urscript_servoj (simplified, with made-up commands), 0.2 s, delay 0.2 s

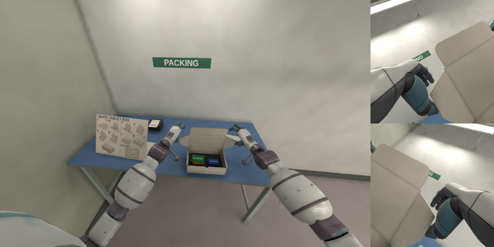R joints 41 35 -40 90 34 -4 9, 832 -107 998, 70 40 -60, 49 34 80, 60, tips 20 18 153, 30 98 154, 6 98 155. L joints 15 22 -8 108 0 -21 20, 753 242 1001, 80 -7 -60, -59 9 -80, 61, tips 20 -18 153, 30 -99 154, 6 -99 154. Torso joints 555. Base. Head 17 36. Camera 130 25 1551, 78 23 -58, 29 -96 0
right: servoj([0.7100, 0.6118, -0.7030, 1.5773, 0.5953, -0.0717, 0.1486])
right: rq_move(126)
right: set_thumb([0.020, 0.018, 0.153])
right: set_index([0.030, 0.098, 0.154])
right: set_middle([0.006, 0.098, 0.155])
left: servoj([0.2701, 0.3756, -0.1375, 1.8922, -0.0040, -0.3647, 0.3535])
left: rq_move(124)
left: set_thumb([0.020, -0.018, 0.153])
left: set_index([0.030, -0.099, 0.154])
left: set_middle([0.006, -0.099, 0.154])
set_torso([0.555])
set_base([0.000, 0.000, 0.0000])
set_head([0.2895, 0.6200])

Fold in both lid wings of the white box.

right: servoj([0.6643, 0.5682, -0.6320, 1.5849, 0.5599, -0.0962, 0.1337])
right: rq_move(127)
right: set_thumb([0.023, 0.018, 0.154])
right: set_middle([0.006, 0.099, 0.155])
left: servoj([0.2628, 0.3311, -0.1157, 1.8894, -0.0390, -0.3561, 0.3500])
left: rq_move(126)
left: set_thumb([0.023, -0.018, 0.154])
set_base([0.000, 0.000, 0.0001])
